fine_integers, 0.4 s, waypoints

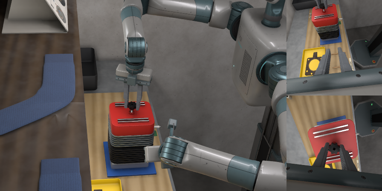R 541 -3 290, 0 -1 -100, -93 37 0, 34. L 502 323 326, 0 -71 -71, -100 0 0, 24. Base. Camera 796 1455 1394, -16 -80 -58, -99 15 6
54098,-279,28991,17584,-25964,84,3449,50189,32344,32635,17585,-17625,7284,2427,0,0,0

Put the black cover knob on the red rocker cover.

54043,-256,28054,17586,-25965,92,2465,50188,32347,32636,17589,-17631,7276,2427,2,-4,-3
